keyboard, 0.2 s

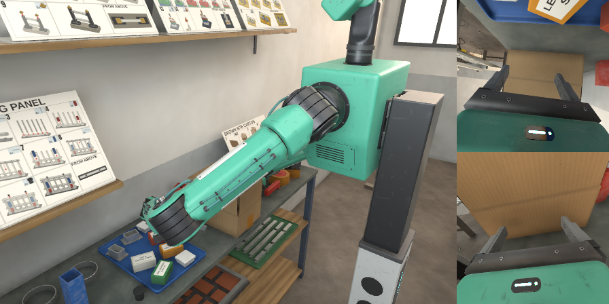R 70 754 1324, -59 22 -77, -79 0 61, 110. L -122 717 1034, 59 59 55, -66 -3 75, 93. Base. Camera 1619, 0 39 92, 100 -1 0

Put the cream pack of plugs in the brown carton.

L> a20 f1 s35 k8 e5 j10 x6
